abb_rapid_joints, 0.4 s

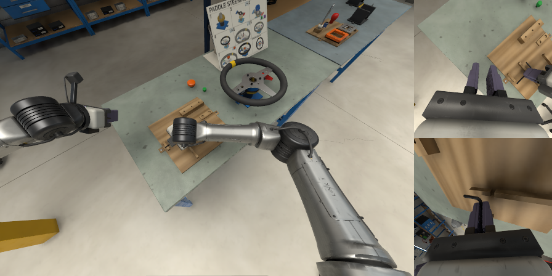R joints 73 8 -86 99 -126 75 139, 486 123 46, 32 32 -89, -67 -59 -45, 4. L joints 99 74 -97 126 -115 60 46, 507 329 183, 63 -14 -76, -21 -98 0, 19. Torso joints 295. Base. Head 0 63. Camera 223 0 566, 45 0 -89, 0 -100 0
T_ROB_R: MoveAbsJ [72.9,8.3,-86.0,99.1,-125.7,74.9,139.4], vmax, fine, tool0;
T_ROB_R: g_MoveTo 4.4;
T_ROB_L: MoveAbsJ [99.3,74.4,-96.9,125.6,-114.5,60.0,46.3], vmax, fine, tool0;
T_ROB_L: g_MoveTo 18.6;
Set_torso [295.1];
Set_base [0.0,0.0,0.0];
Set_head [-0.1,63.0];

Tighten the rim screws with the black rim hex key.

T_ROB_R: MoveAbsJ [70.4,7.4,-87.4,98.5,-130.4,73.9,142.8], vmax, fine, tool0;
T_ROB_R: g_MoveTo 0.0;
Set_base [0.1,-0.2,0.0];
